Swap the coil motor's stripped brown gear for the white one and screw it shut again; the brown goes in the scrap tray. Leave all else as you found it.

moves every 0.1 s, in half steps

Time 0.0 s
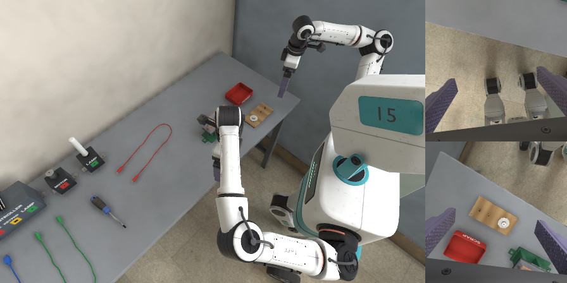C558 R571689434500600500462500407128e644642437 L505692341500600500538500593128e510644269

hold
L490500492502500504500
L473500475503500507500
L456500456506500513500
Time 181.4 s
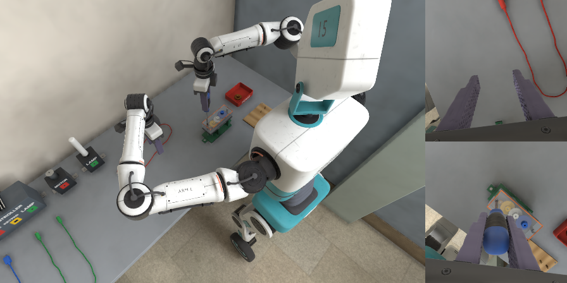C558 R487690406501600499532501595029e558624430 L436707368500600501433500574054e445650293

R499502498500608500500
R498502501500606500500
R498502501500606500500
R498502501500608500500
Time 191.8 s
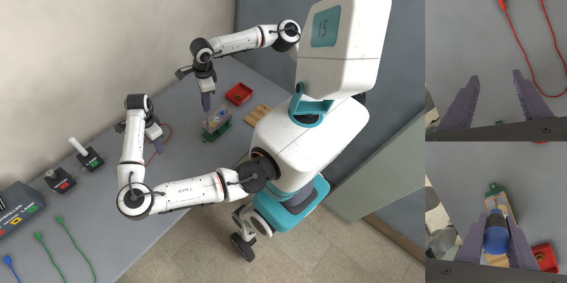C558 R487689406502600501483500599029e556627431 L436707368500600501433500574054e445650293

R501508497497618499500
R500506500499616498500
R500504500499616498500e507478490
R499504498500616500500
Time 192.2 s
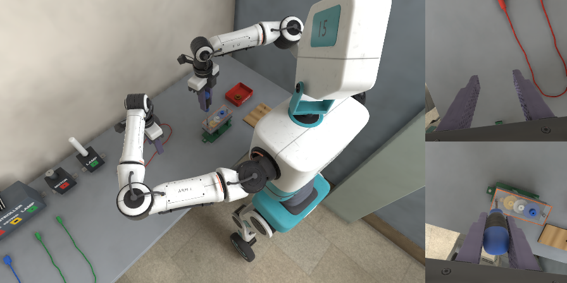C558 R487690406501600497566501575029e558624430 L436707368500600501433500574054e445650293

R499504498502616499500
R499504498499616498500
R500504500499608498500
R500502500500566500500
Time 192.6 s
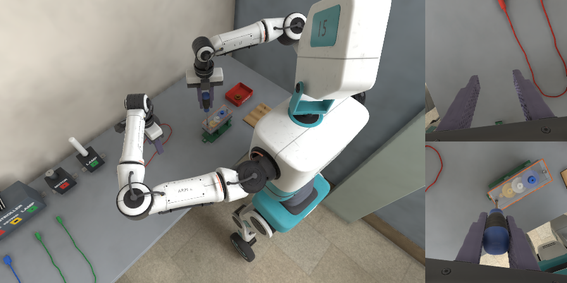C558 R487690406500600497600500504029e560619427 L436707368500600500433500574054e445650293

R499502498500522500500
hold
hold
R500502500498534501500
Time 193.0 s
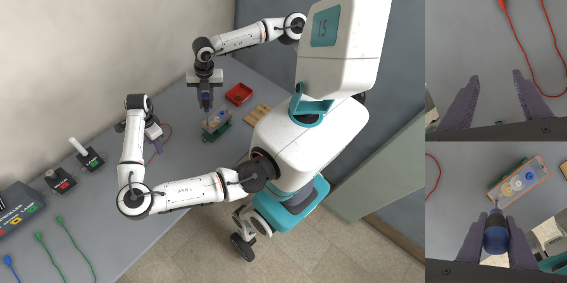C558 R487690406500600497600500496029e560618427 L436707368500600500433500574054e445650293

R500504500498570501500
R499504498498582501500
R497504499499582498500
R497504499499582498500
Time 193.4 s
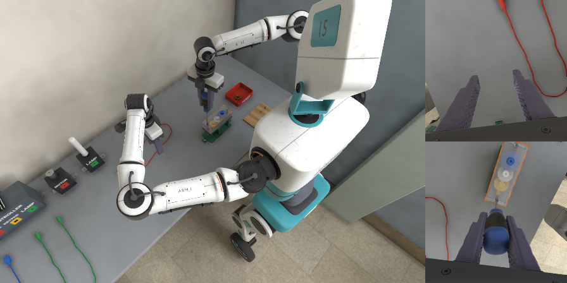C558 R487690406498600497578500438029e561615424 L436707368500600500433500574054e445650293

R497502499500576500500e504478476
R499502498500548500500
hold
hold
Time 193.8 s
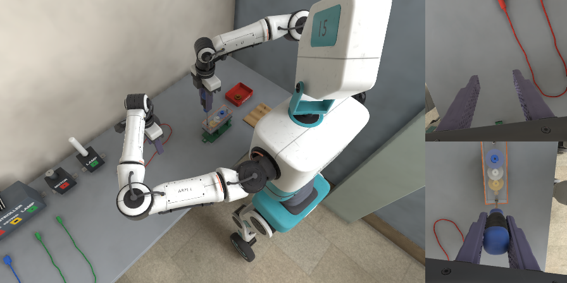C558 R487690406498600498557500418029e561612421 L436707368500600500433500574054e445650293

hold
R500496500499490503500
R500488500499478503500
R499488498500446500500
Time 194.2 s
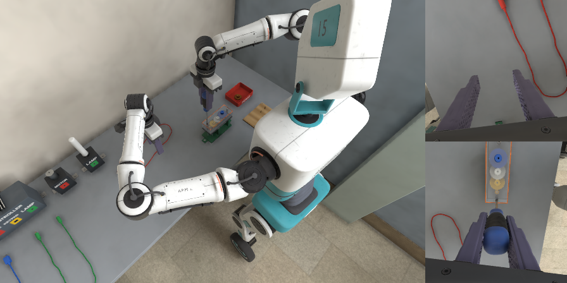C558 R487689406497600498567500426029e562612422 L436707368500600500433500574054e445650293

R500496500500414500500
R500500500500400500500
R500498500500398500500
R500500500501398502500
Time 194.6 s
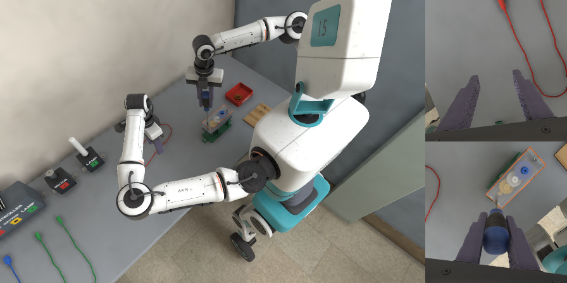C558 R487688406500600497600500493029e560617426 L436707368500600500433500574054e445650293

R500500500501400502500
R500500500500400500500
R500500500500398500500
R500500500500398500500
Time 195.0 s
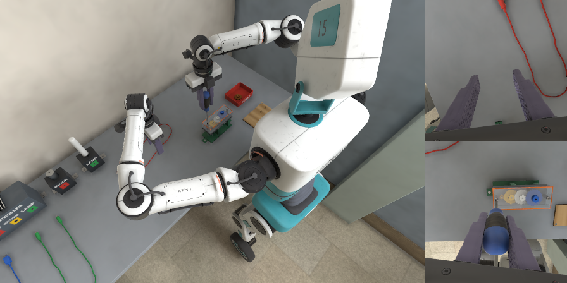C558 R487689406502600497576500566029e558622429 L436707368500600500433500574054e445650293

R500500500500398500500
R500500500500398500500
R500500500501398502500e496510502
R500500500499398503500
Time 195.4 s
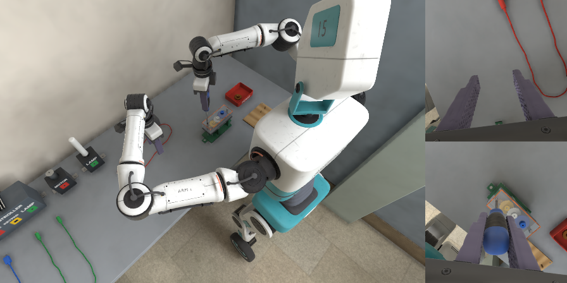C558 R487689406503600500507500600029e556626430 L436708368500600500433500574054e445650293

R500498500500398500500
R501500502500398500500
R500502500500406500500
R500508500500442500500
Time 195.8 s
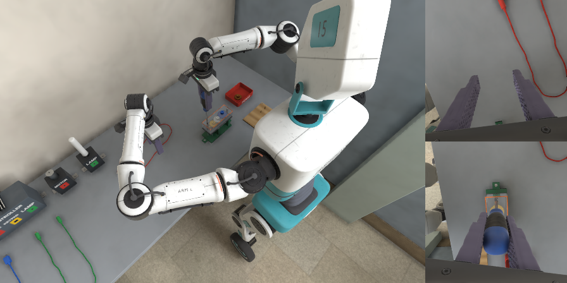C558 R487689406502600501440500580029e556629431 L436707368500600501433500574054e445650293

R500512500500488500500
R500508500500536500500
R501504502500572500500
R500502500500586500500
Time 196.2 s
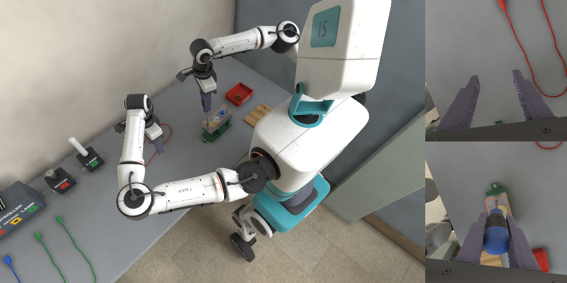C558 R487690406502600500469501595029e556629431 L436707368500600501433500574054e445650293

R500502500501588497500e505484491
R500502500501590497500
R500502500500584500500
R500502500500550500500
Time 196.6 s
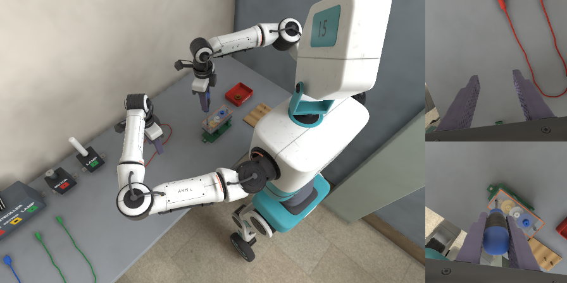C558 R487690406502600498531501595029e557626430 L436707368500600500433500574054e445650293

R500502500500516500500
hold
hold
R500502500499534498500
